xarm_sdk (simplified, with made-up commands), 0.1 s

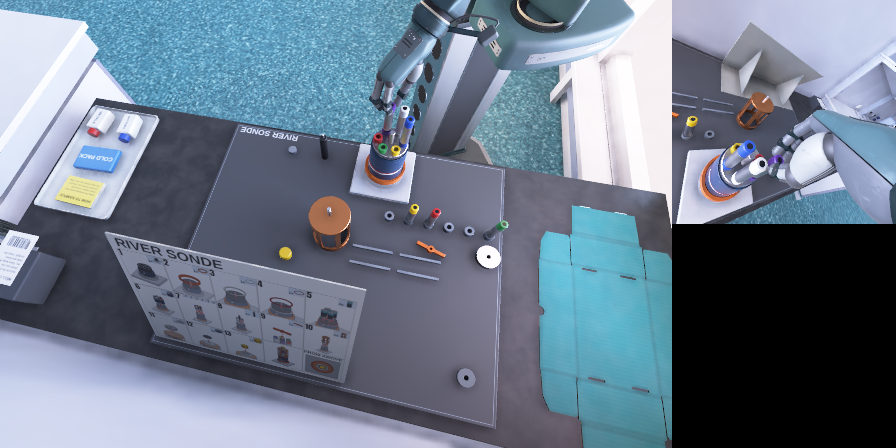R 215 -402 236, 1 -3 -100, 33 -94 3, 9, tips 15 34 124, 24 58 125, 6 58 125. Base. Camera 621 -610 732, -35 7 -93, 25 97 -2
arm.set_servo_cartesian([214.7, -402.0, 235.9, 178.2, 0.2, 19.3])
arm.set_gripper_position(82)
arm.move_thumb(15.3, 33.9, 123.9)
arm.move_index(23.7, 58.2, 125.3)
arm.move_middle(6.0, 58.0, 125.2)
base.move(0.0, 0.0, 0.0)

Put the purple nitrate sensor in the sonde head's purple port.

arm.set_servo_cartesian([214.7, -401.9, 236.2, 178.2, 0.2, 19.3])
arm.set_gripper_position(0)
arm.move_thumb(15.3, 41.4, 121.9)
arm.move_index(23.2, 53.7, 123.8)
arm.move_middle(6.0, 54.0, 123.2)
